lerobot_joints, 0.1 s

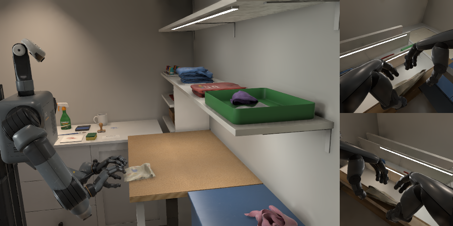R joints 32 24 -102 83 -85 -87 129, 395 89 834, 88 35 -31, 29 11 95, 59, tips 16 9 124, 27 85 124, 6 85 125, -16 85 121. L joints -37 14 -15 103 -23 46 26, 402 168 835, 82 -44 -37, -32 19 -93, 60, tips 17 -9 124, 27 -85 125, 6 -85 125, -16 -85 121. Torso joints 657. Base. Camera 420 -1340 1463, 16 96 -22, 98 -17 -4
{"right_j1.pos": 32.4, "right_j2.pos": 24.0, "right_j3.pos": -102.2, "right_j4.pos": 83.3, "right_j5.pos": -84.9, "right_j6.pos": -87.3, "right_j7.pos": 128.7, "right_grip.pos": 62, "right_thumb_x.pos": 16.3, "right_thumb_y.pos": 8.9, "right_thumb_z.pos": 123.8, "right_index_x.pos": 27.0, "right_index_y.pos": 84.5, "right_index_z.pos": 124.4, "right_middle_x.pos": 5.6, "right_middle_y.pos": 84.9, "right_middle_z.pos": 124.6, "right_ring_x.pos": -16.0, "right_ring_y.pos": 85.1, "right_ring_z.pos": 121.2, "left_j1.pos": -36.9, "left_j2.pos": 14.4, "left_j3.pos": -15.4, "left_j4.pos": 102.5, "left_j5.pos": -22.7, "left_j6.pos": 46.0, "left_j7.pos": 25.9, "left_grip.pos": 62, "left_thumb_x.pos": 17.1, "left_thumb_y.pos": -8.7, "left_thumb_z.pos": 123.6, "left_index_x.pos": 27.0, "left_index_y.pos": -84.9, "left_index_z.pos": 125.0, "left_middle_x.pos": 5.6, "left_middle_y.pos": -84.8, "left_middle_z.pos": 124.6, "left_ring_x.pos": -16.0, "left_ring_y.pos": -84.7, "left_ring_z.pos": 121.0, "t1.pos": 657.0, "forward.pos": 0.0, "left.pos": 0.0, "turn_left.pos": 0.0}

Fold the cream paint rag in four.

{"right_j1.pos": 32.7, "right_j2.pos": 24.0, "right_j3.pos": -101.8, "right_j4.pos": 82.8, "right_j5.pos": -84.6, "right_j6.pos": -86.7, "right_j7.pos": 129.2, "right_grip.pos": 62, "right_thumb_x.pos": 16.4, "right_thumb_y.pos": 8.7, "right_thumb_z.pos": 123.8, "right_index_x.pos": 26.6, "right_index_y.pos": 84.7, "right_index_z.pos": 124.4, "right_middle_x.pos": 5.6, "right_middle_y.pos": 85.1, "right_middle_z.pos": 124.7, "right_ring_x.pos": -15.7, "right_ring_y.pos": 85.3, "right_ring_z.pos": 121.2, "left_j1.pos": -34.7, "left_j2.pos": 13.3, "left_j3.pos": -15.4, "left_j4.pos": 97.8, "left_j5.pos": -21.1, "left_j6.pos": 50.6, "left_j7.pos": 24.0, "left_grip.pos": 62, "left_thumb_x.pos": 17.2, "left_thumb_y.pos": -9.3, "left_thumb_z.pos": 123.6, "left_index_x.pos": 27.1, "left_index_y.pos": -84.5, "left_index_z.pos": 125.0, "left_middle_x.pos": 5.6, "left_middle_y.pos": -85.5, "left_middle_z.pos": 124.8, "left_ring_x.pos": -16.0, "left_ring_y.pos": -84.5, "left_ring_z.pos": 121.0, "t1.pos": 657.0, "forward.pos": -0.2, "left.pos": 0.0, "turn_left.pos": 0.0}
